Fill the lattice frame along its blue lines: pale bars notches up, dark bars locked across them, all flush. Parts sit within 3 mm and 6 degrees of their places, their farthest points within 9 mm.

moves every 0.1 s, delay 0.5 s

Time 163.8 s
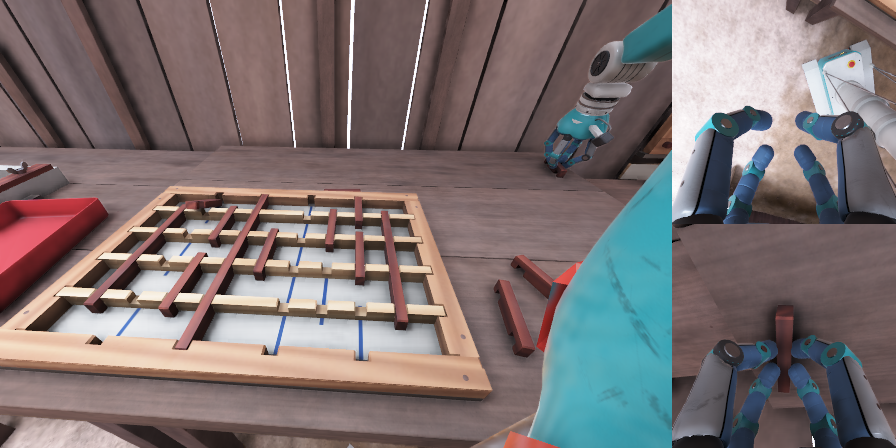C537 R640565395510598516451491587017t500484623i516500624m500514624r486500624e613477326 L392513235500600501538500592031t500522623i522500623m500478623r478500623e380454163 E457538

R477483491500499500500
R463488485
R452493480500499500500
R446497477500498501500
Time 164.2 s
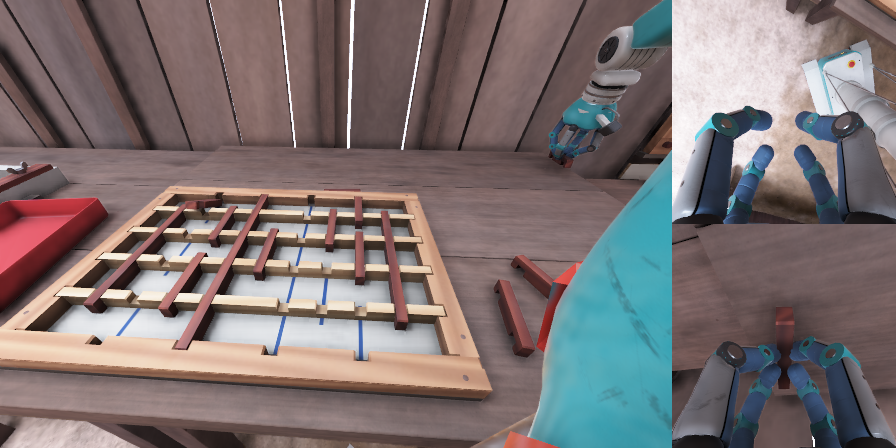C537 R639557394511598516451491587013t500487622i514500623m500514623r487500623e614470325 L392513235500600501538500592031t500522623i522500623m500478623r478500623e380454163 E457538

R442499477500498501500
R441500477500498501500
R441499477500498501500
R442499476499498500500
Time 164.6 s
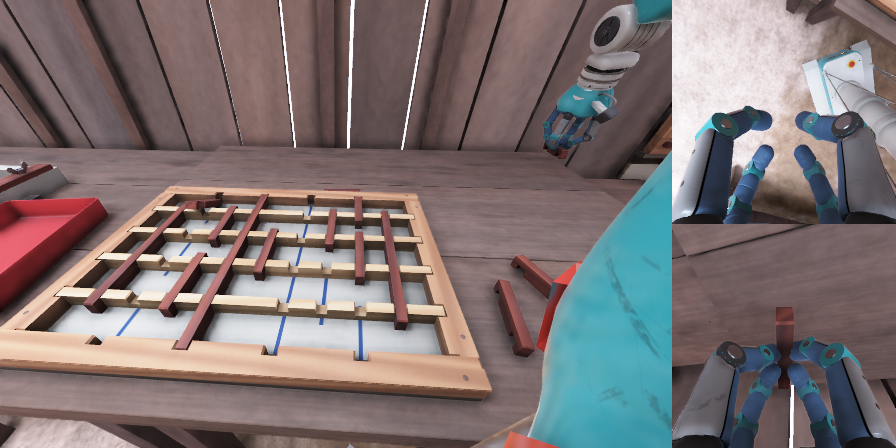C537 R625552389511598516450491586013t500487622i514500623m500514623r487500623e614455322 L392513235500600501538500592031t500522623i522500623m500478623r478500623e380454163 E457538

R443500476499498500500
R443500477
R443500477500499501500t500521486m500466472
R443499477500498501500
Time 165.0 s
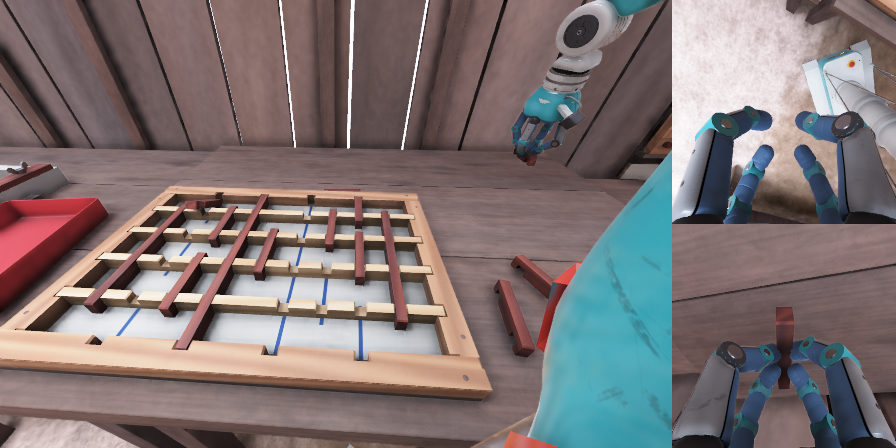C537 R603552381510598517448491585013t500487622i514500623m500514623r487500623e613448321 L392513235500600501538500592031t500522623i522500623m500478623r478500623e380454163 E457538

R443499477e493528514
R443499477500498500500
R442499477
R444500477499498500500
